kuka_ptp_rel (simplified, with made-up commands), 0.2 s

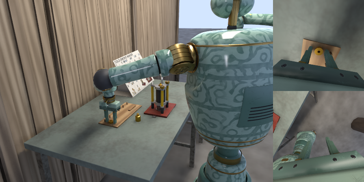R joints 132 64 -113 111 -110 114 -2, 421 -327 333, -1 0 -100, 17 -99 0, 48. L joints 53 72 -73 89 99 -78 -2, 413 476 26, 0 0 -100, 67 74 0, 41. Torso joints 354. Base. Camera -775 661 654, 90 -26 -36, -29 -96 -4

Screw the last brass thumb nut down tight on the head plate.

L: PTP_REL {A1 -0.04, A2 -0.09, A3 -0.01, A4 -0.13, A5 -0.02, A6 0.04, A7 -0.08}
L: GRIP(1.3)
